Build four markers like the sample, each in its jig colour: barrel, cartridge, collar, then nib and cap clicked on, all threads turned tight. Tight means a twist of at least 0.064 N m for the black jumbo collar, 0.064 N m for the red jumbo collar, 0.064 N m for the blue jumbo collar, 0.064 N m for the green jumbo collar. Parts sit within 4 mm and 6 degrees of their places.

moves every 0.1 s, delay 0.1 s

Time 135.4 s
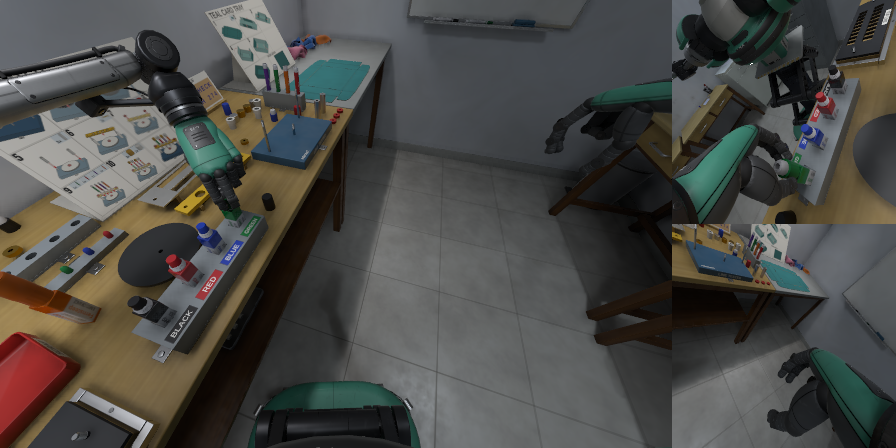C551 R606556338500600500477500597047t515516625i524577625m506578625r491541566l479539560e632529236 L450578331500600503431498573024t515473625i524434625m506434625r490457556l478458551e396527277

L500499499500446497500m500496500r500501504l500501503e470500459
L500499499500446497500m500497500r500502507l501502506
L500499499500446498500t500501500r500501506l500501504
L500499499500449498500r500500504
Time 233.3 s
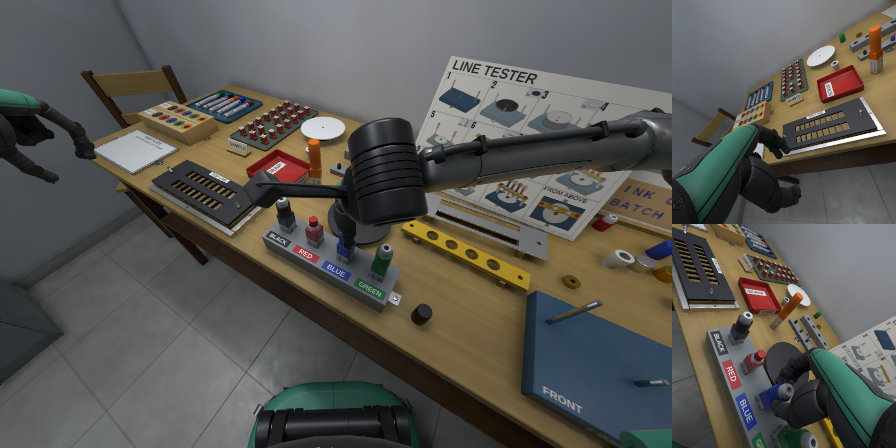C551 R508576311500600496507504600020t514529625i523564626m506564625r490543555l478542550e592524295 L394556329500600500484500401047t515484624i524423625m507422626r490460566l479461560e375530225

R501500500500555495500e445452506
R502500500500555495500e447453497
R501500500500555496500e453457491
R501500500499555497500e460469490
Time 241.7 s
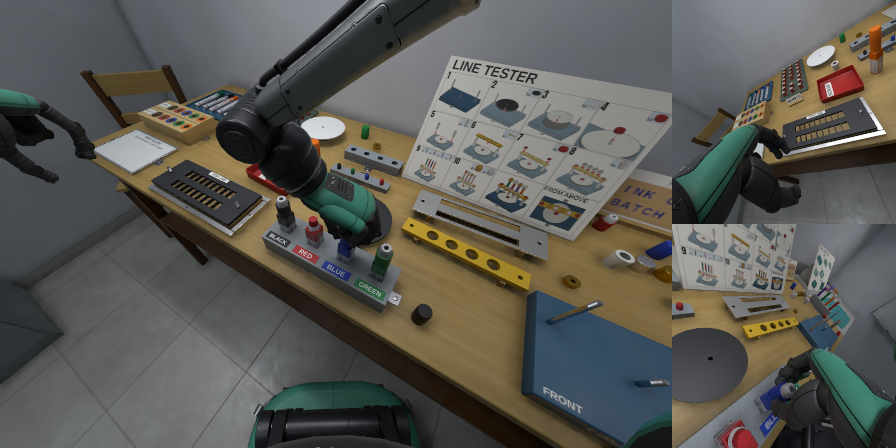C551 R508577310500600500599500490019t516530624i524563625m506565625r490543556l478541551e548487286 L394556329500600500484500401047t515484624i524423625m507422626r490460566l479461560e375530225

R500500500500496500500t500507499i499497499m500497499
R501500500500490500500t500500501i500500501m500499500
R501499500500473501500t500499500i500501500m500501500
R500499499499456501500t500499500i500502500m500502500e519495498
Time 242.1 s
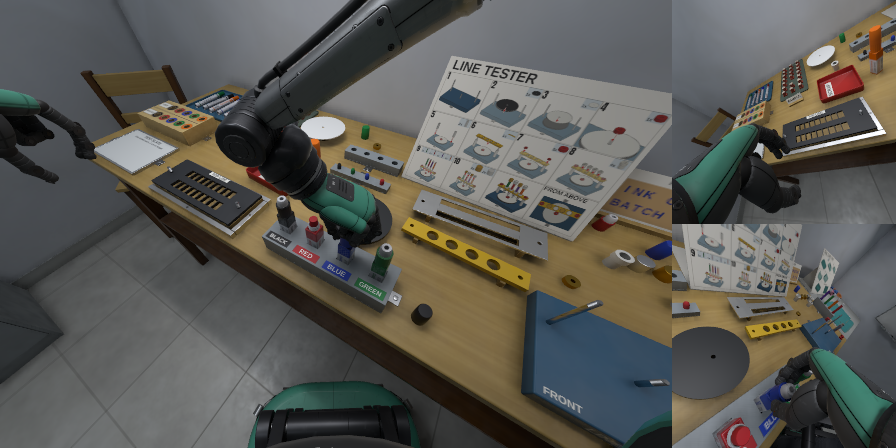C551 R508577311500600500600500497021t516528625i524563625m506565626r490543556l478541551e549486286 L394556329500600500484500401047t515484624i524423625m507422626r490460566l479461560e375530225

R500500498499448500500t500499499i500503499m500503500e532503505
R500500499500446500500t500498500i500503500m500503500e541511509
R500500500500446501500t499494500i500507500m500506500r500498504l500499503e545510505
R500500500500447501500m500504500
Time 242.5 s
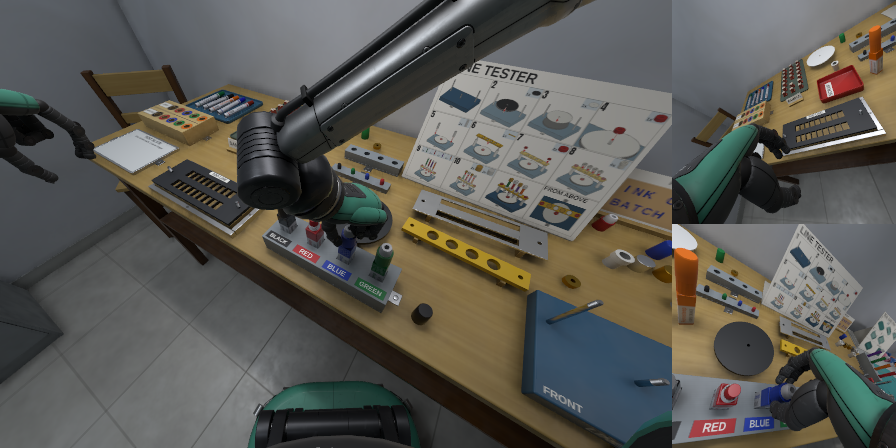C551 R508577310500600499577500564025t516526624i524566625m506568626r490543556l478541551e561487288 L394556329500600501484500401047t515484624i524423625m507422626r490460566l479461560e375530225

R500499499500447501500t499496500r500498507l501498506
R500499499500446501500r500500504l500499504e552504485
R500500499500446502500r500500504l500500502
R500500499500447502500l500500502e553515481
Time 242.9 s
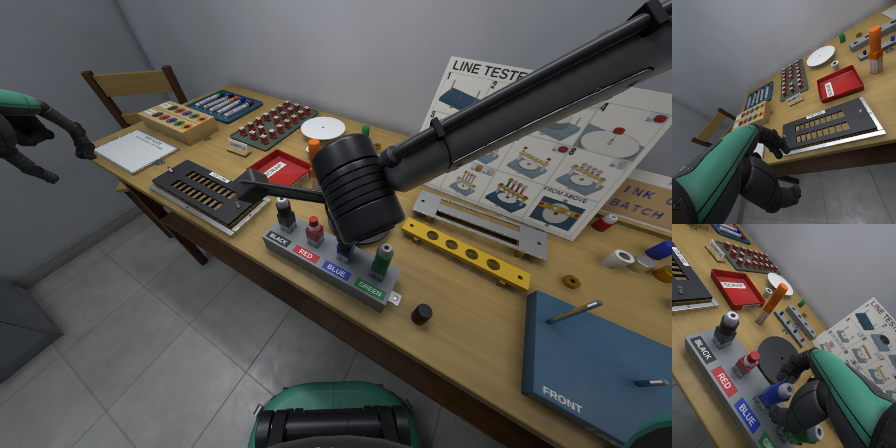C551 R508577310501600499517501599035t515522625i524571625m506572626r490541561l478540555e582489285 L394556329500600500484500401047t515484624i524423625m507422626r490460566l479461560e375531225

R501500500500451501500r500500502
R501499500500455501500r500500502
R501500500500459501500l500500502e524511487
R500499502500463502500r500499501
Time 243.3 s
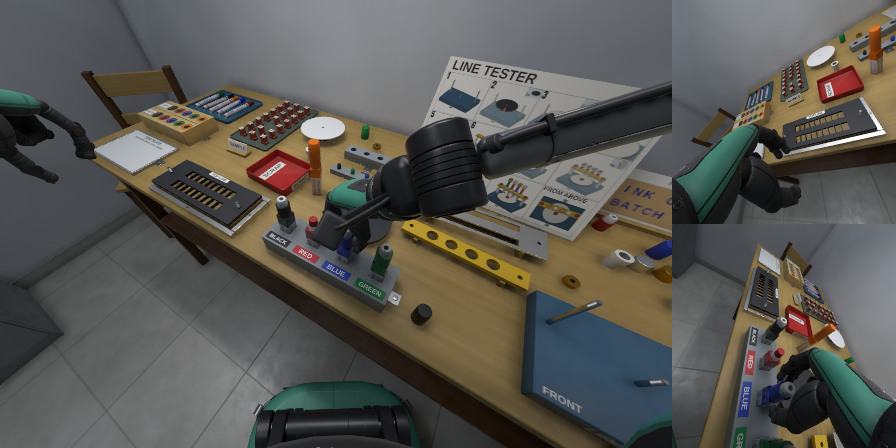C551 R508577310501600500437501578035t515521625i524572625m506572626r490541565l478539558e601496278 L394556329500600500484500401047t515484624i524423625m507422626r490460566l479461560e375530225

R499498502500465502500l501500501e515525501
R500499502500465501500e518543508
R501500501500462500500e513551513
R502501501500460501500e504547514
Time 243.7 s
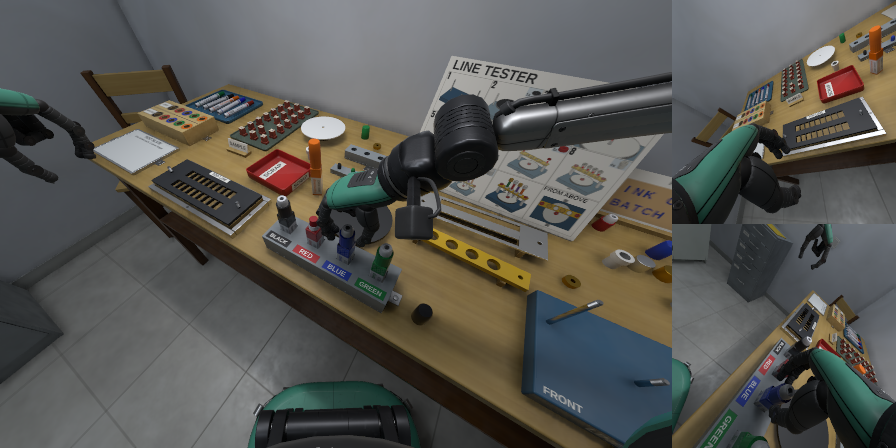C551 R508577310500600500406500534035t515521625i524572625m506572626r490540566l479539559e608507278 L394556329500600501484501401047t515484624i524423625m507422626r490460566l479461560e375530225

R501501501500456501500
R500501500500450500500
R499500500500446500500
R500500500500446501500e465510527
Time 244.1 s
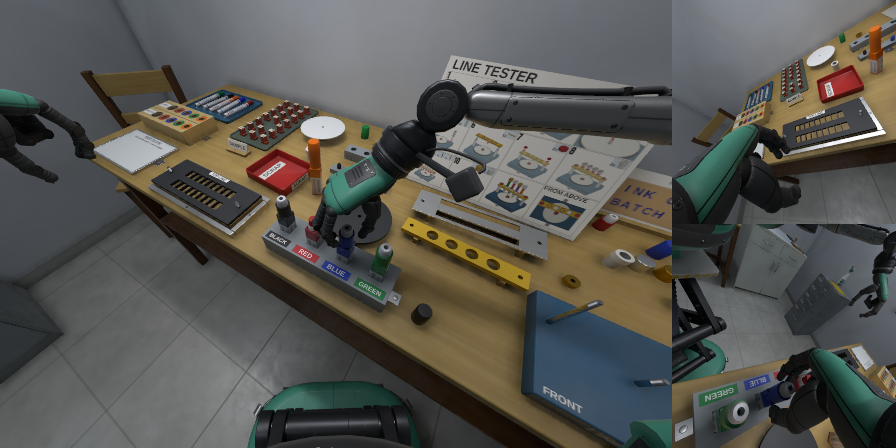C551 R508577310501600500405500469035t515521625i524572625m506572626r490540566l479539559e605522285 L394556329500600501484500401047t515484624i524423625m507422626r490460566l479461560e375530225

R500500500500446501500
R500500500501446500500e457502523
R500501500501454500500
R500501500500465499500e470495511
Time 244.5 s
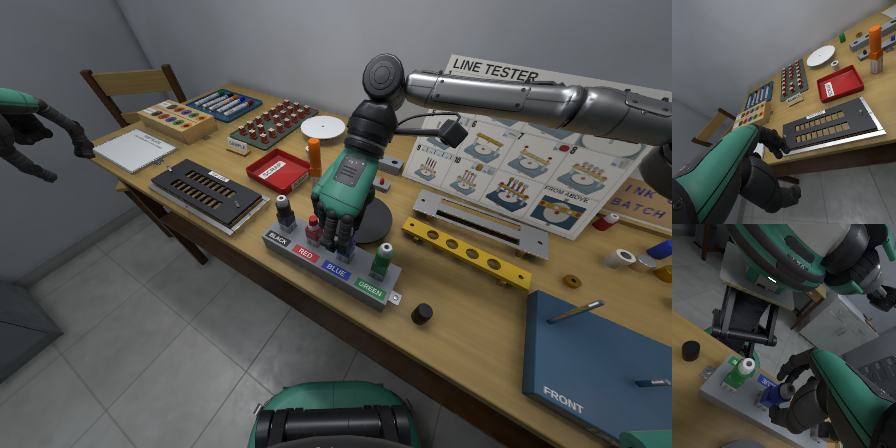C551 R508577310499600499448499415035t515521625i524572625m506572626r490540566l479539559e589526296 L394555329500600500484500401047t515484624i524423625m507422626r490460566l479461560e375530224

R500501500500479499500
hold
R501500500
hold
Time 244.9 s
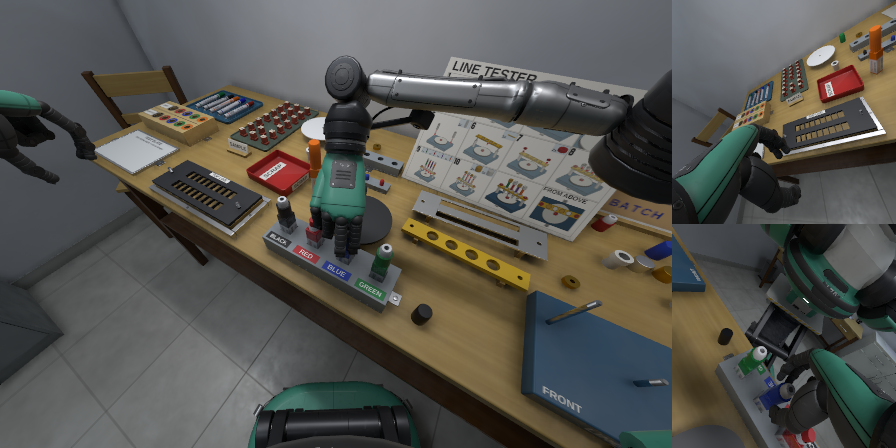C551 R508577310499600499489499401035t515521625i524572625m506572626r490540566l479539559e581525299 L394556329500600500484500401047t515484624i524423625m507422626r490460566l479461560e375530225

hold
Rt500502500i500499500m500498500
R500499501t500506500i500495500m500494500
hold
Rt500505500i500495500m500494500
